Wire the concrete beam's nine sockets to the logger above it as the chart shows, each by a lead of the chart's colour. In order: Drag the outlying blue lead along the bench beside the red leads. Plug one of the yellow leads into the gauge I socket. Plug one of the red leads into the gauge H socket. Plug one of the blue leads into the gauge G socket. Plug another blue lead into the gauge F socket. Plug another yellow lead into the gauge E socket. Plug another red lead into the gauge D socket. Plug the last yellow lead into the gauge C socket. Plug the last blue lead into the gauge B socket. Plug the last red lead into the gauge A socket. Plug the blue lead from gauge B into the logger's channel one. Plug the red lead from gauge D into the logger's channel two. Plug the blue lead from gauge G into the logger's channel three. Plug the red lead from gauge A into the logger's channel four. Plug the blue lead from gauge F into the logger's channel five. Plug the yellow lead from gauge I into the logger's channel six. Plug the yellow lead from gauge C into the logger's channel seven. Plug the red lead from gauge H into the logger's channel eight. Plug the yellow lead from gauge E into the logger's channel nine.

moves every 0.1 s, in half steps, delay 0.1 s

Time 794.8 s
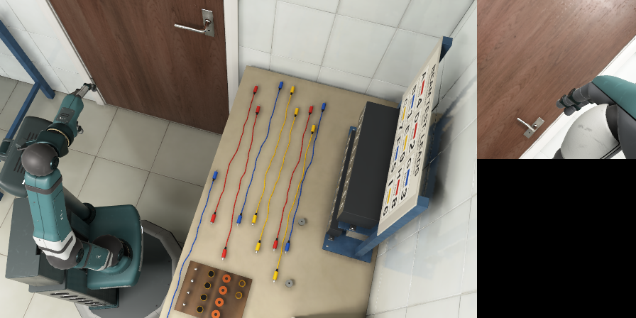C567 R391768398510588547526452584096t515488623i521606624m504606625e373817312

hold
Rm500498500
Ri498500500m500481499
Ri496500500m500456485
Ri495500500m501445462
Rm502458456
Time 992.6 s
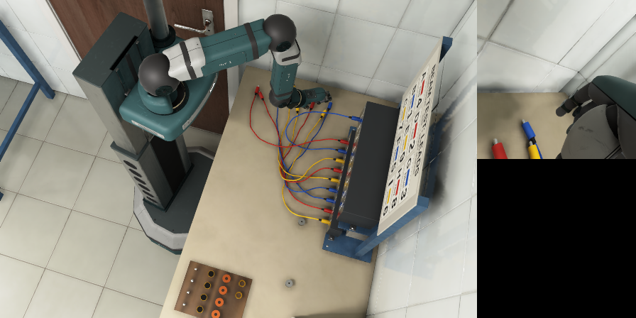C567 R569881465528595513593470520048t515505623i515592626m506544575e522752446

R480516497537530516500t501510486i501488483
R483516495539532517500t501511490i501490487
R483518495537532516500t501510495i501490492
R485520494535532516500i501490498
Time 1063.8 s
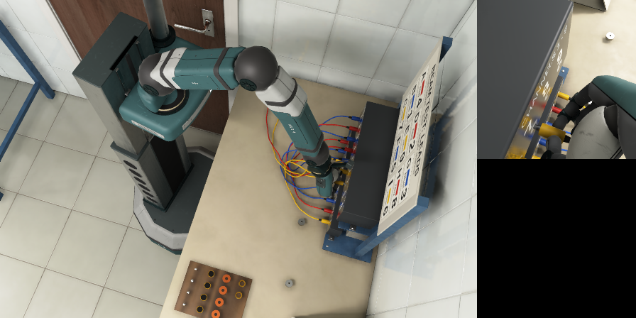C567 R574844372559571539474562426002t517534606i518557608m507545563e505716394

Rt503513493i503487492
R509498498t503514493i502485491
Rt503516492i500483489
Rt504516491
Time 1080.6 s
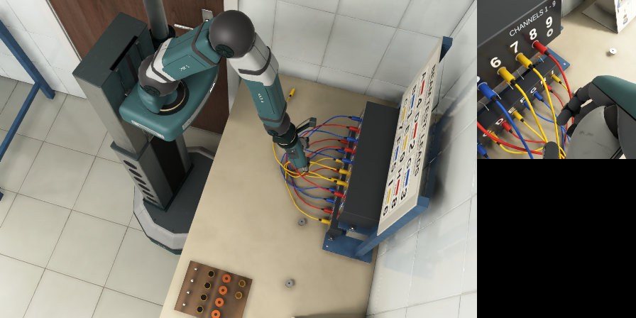C567 R549836400543576549515548413014t517526606i517568607m506543574e494700407

R485558616486452484500
R488562615486452484500
R490566613486450484500
R490568613486450482500
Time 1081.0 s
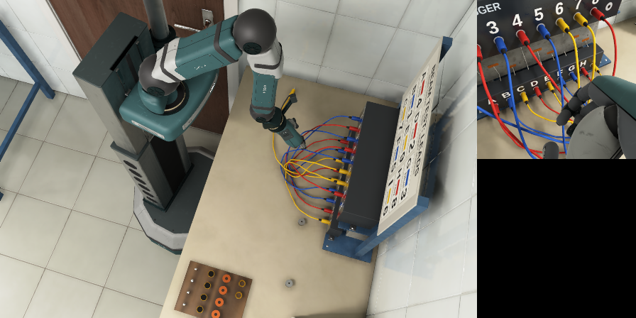C567 R545847420534577554546536419014t517526606i517568607m506544574e504708414

R490570613487450480500
R491570611487452480500
R491570611489454480500
R492572612491456481500
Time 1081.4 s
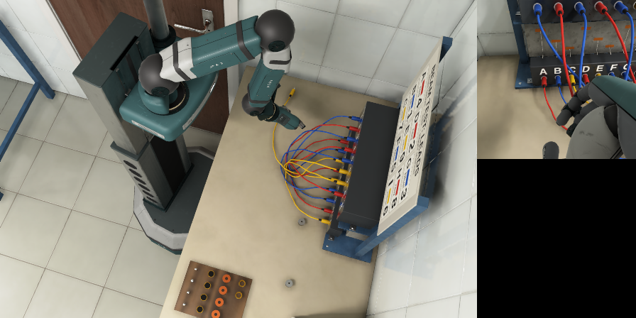C567 R543863446524579556579517441014t517526606i517568607m507544574e519732433

R493572610490456483500
R494574606492460483500
R498572599494464484500
R502566583497472489500
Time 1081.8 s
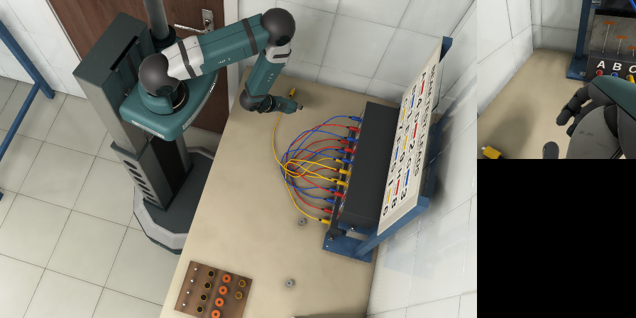C567 R541877465518580557593505464014t517526606i517568607m506544574e521746447

R507560566498480493500
R511548544499488496500
R512534526
R509518513
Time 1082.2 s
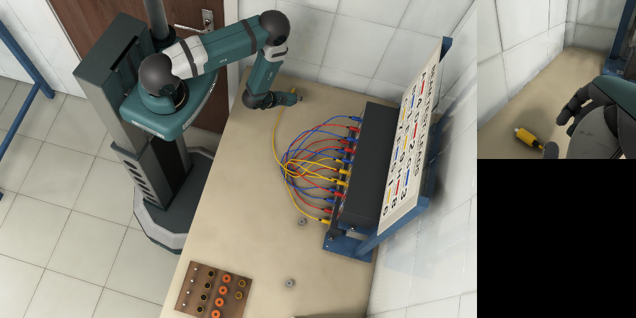C567 R543889478514581557597500476014t517526606i517568607m506544574e519761457

hold
hold
hold
R506506510500498500500
R513514522500496500500
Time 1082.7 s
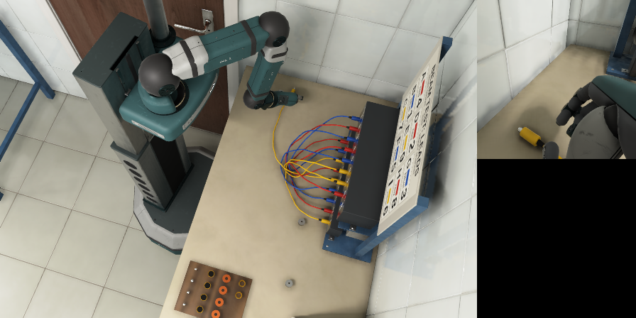C567 R544890479514581558597500476014t517526606i517568607m506544574e519762458

R519522530499494502500
R520528532
R514532525500496500500
R507534512t500504500i500495500
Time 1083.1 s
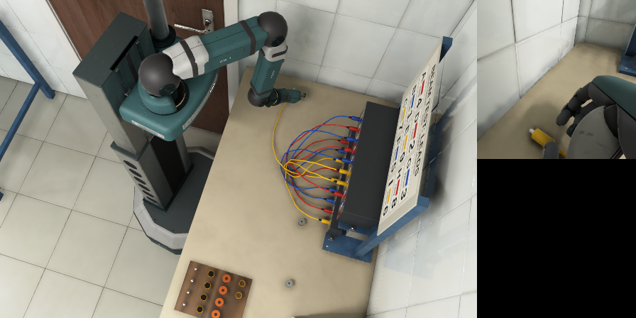C567 R547895485512581558598500480014t517526606i517568607m506544574e517767461

R503526503
R500518500i501495500
R498512499t501502500i501495500
Rt501502500i501495500
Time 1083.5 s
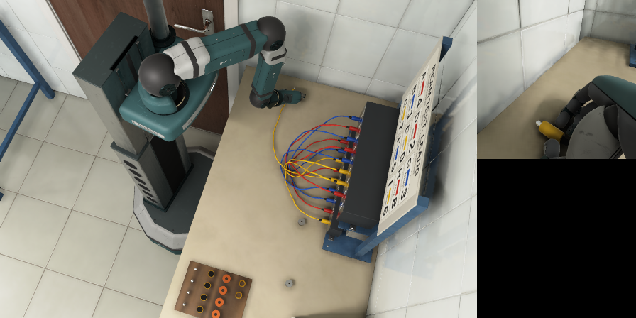C567 R548900486512581558598500480009t517530606i518563608m507544574e517771461

Rt500502501i500495501
Rt500503501i500495501
Rt500504498i500496497m500500499
R500502500t501510494i502491493m500500497
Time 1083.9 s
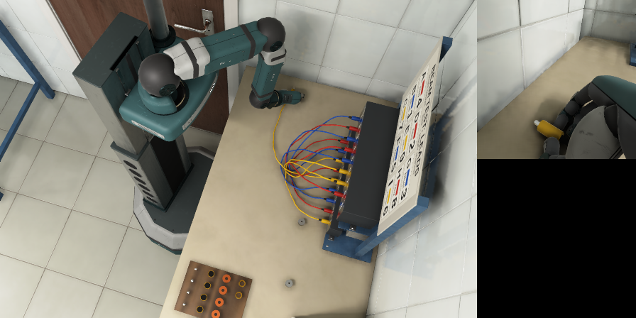C567 R548900486512581558598500480004t518531607i518558608m507544574e517772461

Rt501515491i503486490
Rt501512494i502488493m500500497
Rt502510497i502489495m500500497
Rt502508497i499490495m500500497
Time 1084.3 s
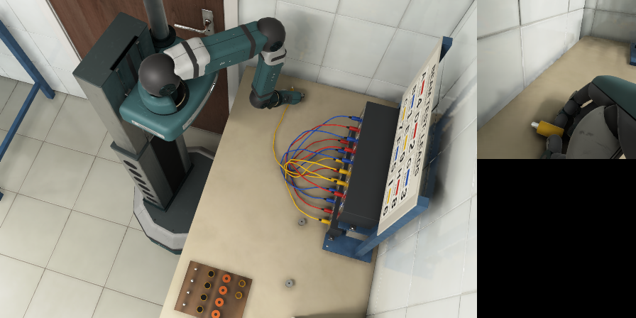C567 R548900486512581558598500480001t517534605i524558607m507544571e517772461

Rt502509496i496490494m500500497
Rt503511495i500488493m500500497
Rt503511494m500500497
R498494499t503514493i501485491m500500497
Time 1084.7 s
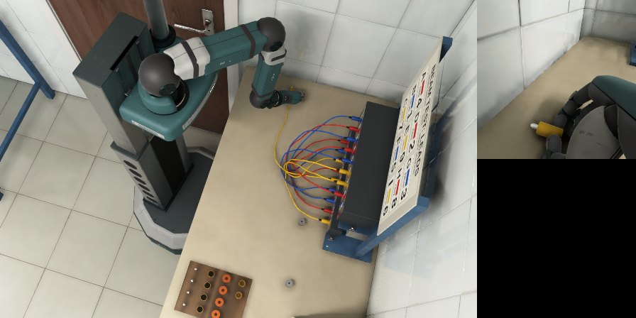C567 R548900486512581558598500480001t517535605i521558608m507544567e517772461

R498480499t503515491i497485489m500500497
R499460496t503512493i497487491
R496444484499504502500t503508496i501491495m500501498
R492430467500510506500t502505498i501494497
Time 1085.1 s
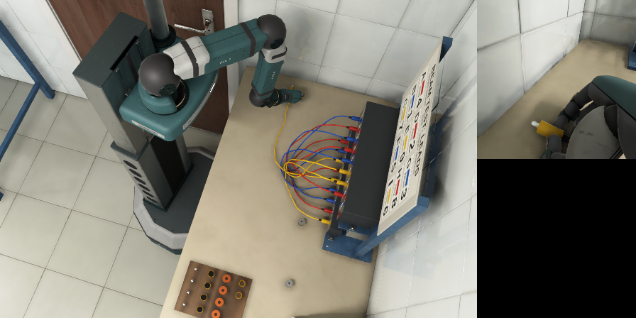C567 R548896486512581558598500480001t518535605i518557608m507544564e517768461

R492420446504516509500t502507497i502492496
R492416429506522510500t501509496i502490494
R491414417505528512500t501511495i502488493
R490414408506532516500t501512493i502487491
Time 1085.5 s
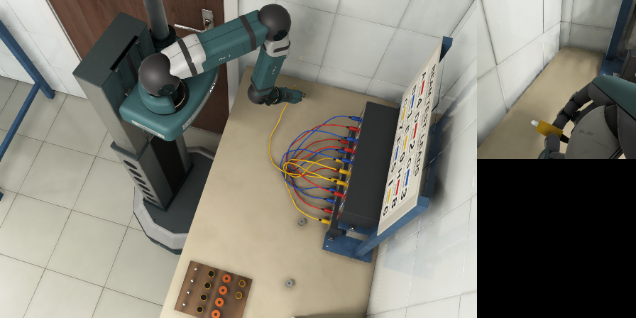C567 R546880475514580558595506469002t519534606i519557608m507545562e519750454

R489416404506534516500t502514492i503486490
R489418402508536517500t502515492i503485490
R492422398508540517500
R493428395510542517500
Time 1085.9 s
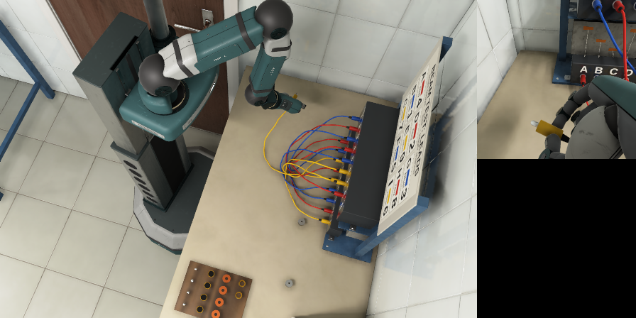C567 R544861455519579558583518448001t519535605i520557608m507545562e516729440

R496434391510544517500
R498438385510546517500
R500446384510548515500
R503454383510548515500
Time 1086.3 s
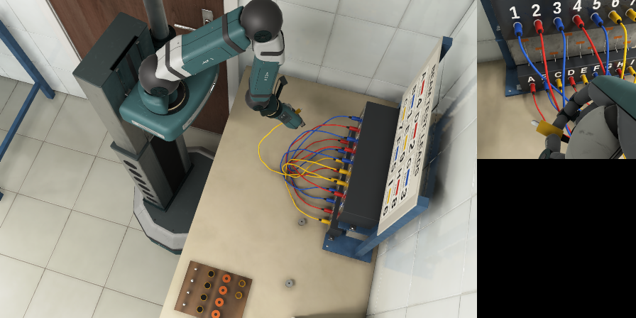C567 R544847433528578556560532426001t518535605i519557608m507545562e507711423

R506462379510548515500
R509470376511548513500
R512478371511548511500
R515484367511548511500
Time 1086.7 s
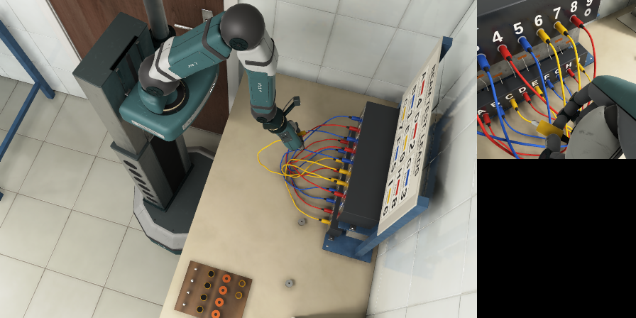C567 R545838409539576551527544414001t518535605i519557608m507545562e496701410

R518490366511546511500
R519496368510542509500
R523502369508538508500
R529506377509532506500
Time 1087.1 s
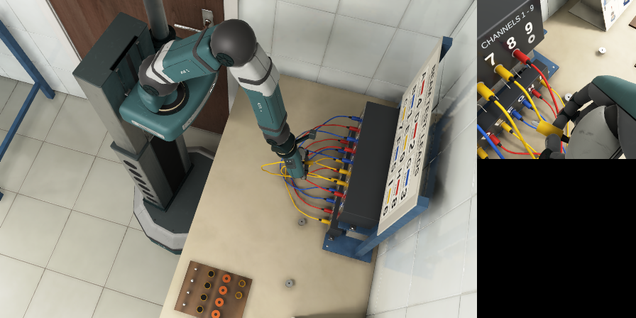C567 R549836383549575543495552415001t518535605i519557608m507545562e492701399

R533512395507524506500
R535520416505518504500
R537526440
R535528462
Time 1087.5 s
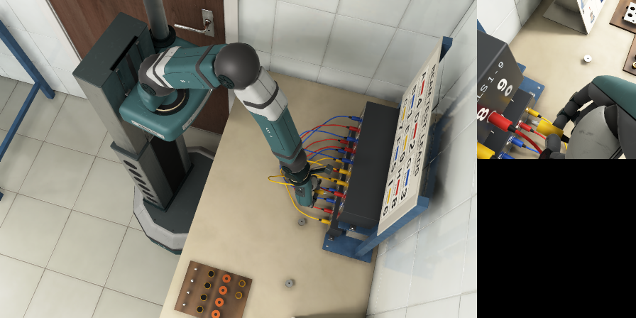C567 R557839361554576538477556420001t518535605i519557608m507545562e495708389

R529524479
R520516489
R510506494t501511495i502487492
Rt501507497i501491494
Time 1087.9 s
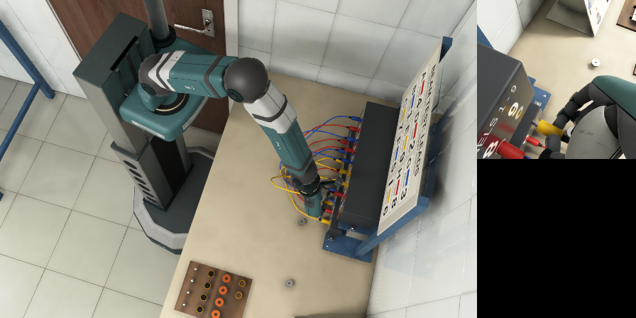C567 R563844356554576537476556421001t518535605i519557608m507545562e499714386

Rt501505498i501493495
hold
hold
hold
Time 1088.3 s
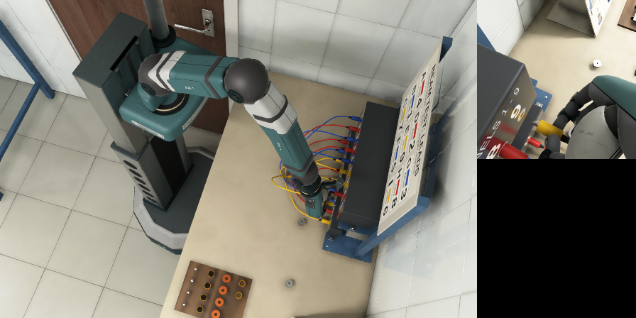C567 R564844355554575537476556421002t519534606i519557608m507545562e499715386

R504502495499498502500
R508506492499496502500
R512504493
R511500497
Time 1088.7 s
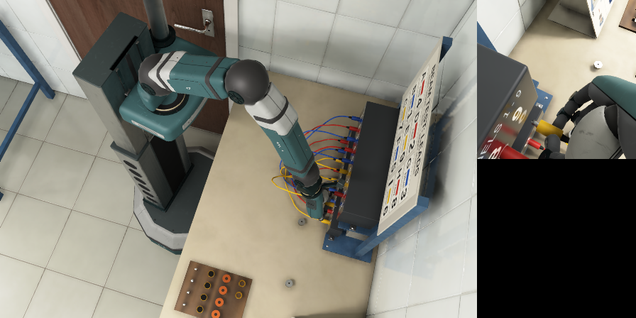C567 R565844355553576538477556420002t519534606i519557608m507545562e500716385

R509500496
R509500496
R511500497
R511500497
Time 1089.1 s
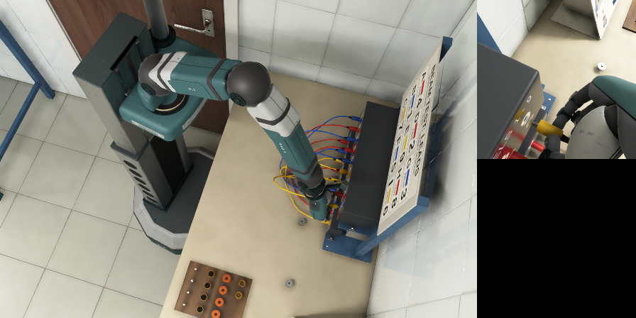C567 R567844354553576538477556420002t519534606i519557608m507545562e501717385

R511498497t501506497i501492495
R513498497t501508497i501490495
Rt502509496i502489494
Rt503511495i503487493
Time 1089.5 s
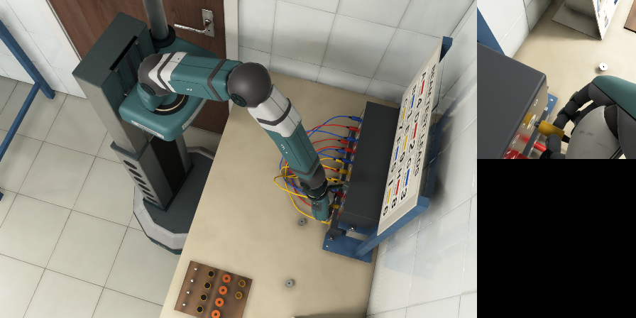C567 R568844354553576538477556420002t518534605i519557607m507545562e501718385

Rt503513494i502486491
Rt503514493i502484489
Ri503485490
hold
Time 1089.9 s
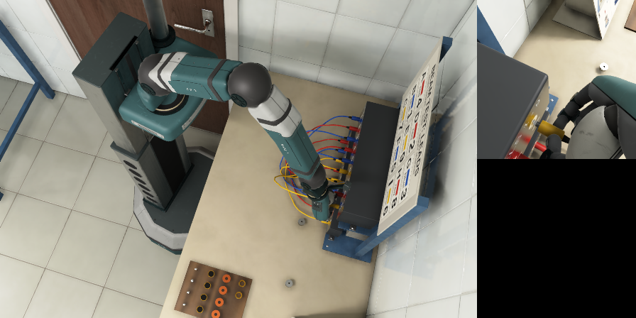C567 R569844354553576538477556420001t518535605i519557607m507545562e501718385

hold
R509498496
R514496495
R516496496
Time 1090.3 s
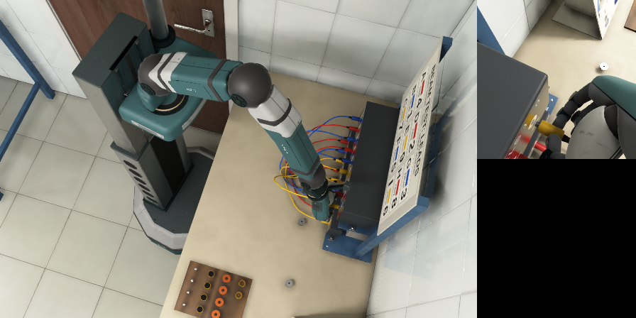C567 R569845353553576538477556420001t518535605i519557608m507545562e502718385

R520496495
hold
hold
hold
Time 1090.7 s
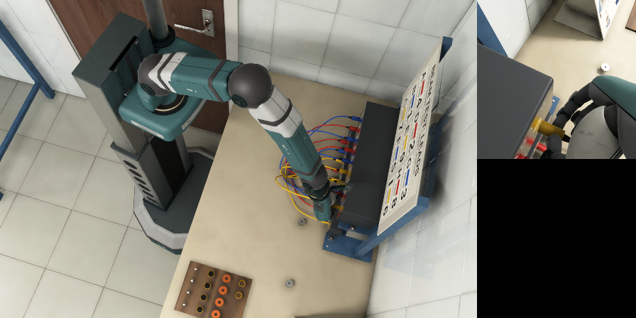C567 R570844353553576538477556421001t517535605i519557608m507545562e502718385

hold
hold
Rt504513495
R504498499t502506498i501492496
R498500499t500499500i500499500
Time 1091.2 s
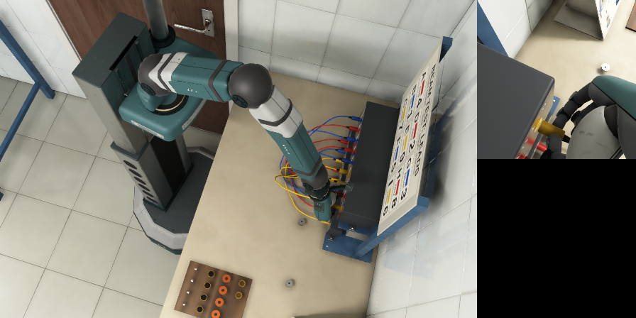C567 R570844353553576538477556421001t517535605i519557608m507545562e502718385

R498500501t500497501i500502500
R496498501t500500499i500501500
R485488496500502500500t500498500i500502499
R469472492498502499500t499496500i499506500m500500501
